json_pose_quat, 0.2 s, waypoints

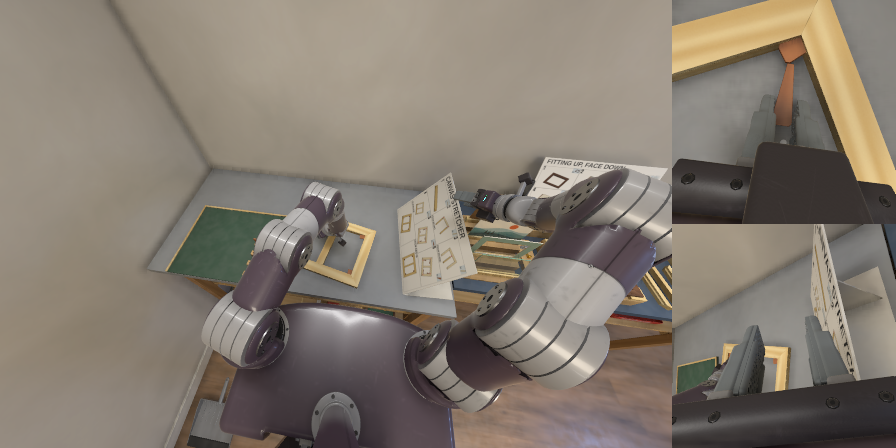R 525 -317 347, 69 39 -62, 4 -87 -50, 40. L 553 174 20, 41 47 -78, 75 -66 0, 19. Base. Camera 13 9 885, 55 9 -83, 15 -99 0
{"right": {"position": [0.525, -0.317, 0.347], "rotation": [0.247, -0.896, 0.077, -0.361], "gripper": 0.040}, "left": {"position": [0.553, 0.174, 0.020], "rotation": [0.135, -0.860, -0.390, -0.299], "gripper": 0.019}, "base": [0.000, 0.000, 0.000]}

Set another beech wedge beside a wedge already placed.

{"left": {"position": [0.556, 0.178, 0.020], "rotation": [0.140, -0.861, -0.388, -0.297], "gripper": 0.000}}
